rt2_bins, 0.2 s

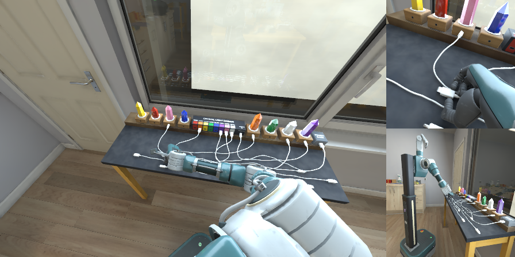R 538 -155 2, 30 32 -90, 74 -68 0, 10, tips 18 29 106, 18 65 108, 7 44 74, -10 40 66, -21 39 60. Base. Head -35 48. Camera 117 -49 694, 55 -38 -75, -57 -82 0

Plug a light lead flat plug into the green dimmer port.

0 127 129 125 128 128 128 228 128 128 128 128 128 128 128 128 128 128 128 128 128 128 128 128 128 128 128 128
